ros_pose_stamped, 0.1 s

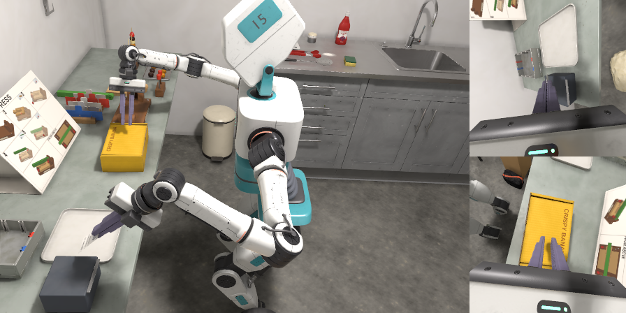R 571 -93 980, 2 38 -93, 99 14 7, 16. L 477 506 1024, 71 -5 -70, -70 -6 -71, 0. Base. Camera 171 1138 1750, -2 -81 -59, -100 -3 8
right_pose: {position: {x: 0.5707, y: -0.0929, z: 0.9798}, orientation: {x: -0.639, y: -0.745, z: -0.152, w: 0.119}}
right_gripper: {position: 0.0163}
left_pose: {position: {x: 0.4765, y: 0.5059, z: 1.0245}, orientation: {x: -0.665, y: 0.640, z: -0.294, w: 0.249}}
left_gripper: {position: 0.0003}
base: {forward: 0.0000, left: 0.0000, turn_left: 0.000}

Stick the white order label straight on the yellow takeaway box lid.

right_pose: {position: {x: 0.5884, y: -0.1029, z: 0.9852}, orientation: {x: -0.641, y: -0.743, z: -0.140, w: 0.131}}
right_gripper: {position: 0.0133}
left_pose: {position: {x: 0.4839, y: 0.4532, z: 1.0243}, orientation: {x: -0.665, y: 0.640, z: -0.294, w: 0.249}}
left_gripper: {position: 0.0001}
